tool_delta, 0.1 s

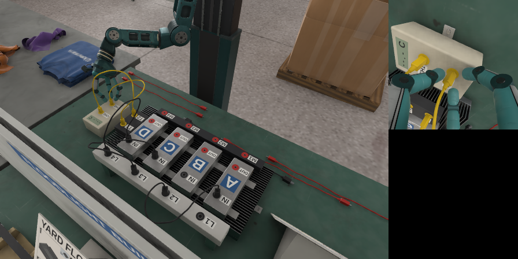R -339 680 794, 8 94 -35, 70 19 68, 31, tips 0 -23 152, 21 12 153, -21 12 152. Base. Camera 769, 2 74 67, 100 -3 0

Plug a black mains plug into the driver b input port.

R495496484499501500499t500499500i499500500m500500499
